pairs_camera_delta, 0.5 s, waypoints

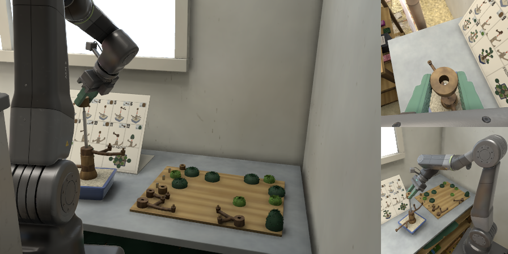R -326 -82 1098, -62 59 53, 48 -24 84, 33. Base. Camera 555, 2 -96 -29

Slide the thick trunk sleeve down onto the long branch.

position x=-1 y=+78 z=+24 grip=-6 | base forward=+0 left=+0 turn_left=+0.0
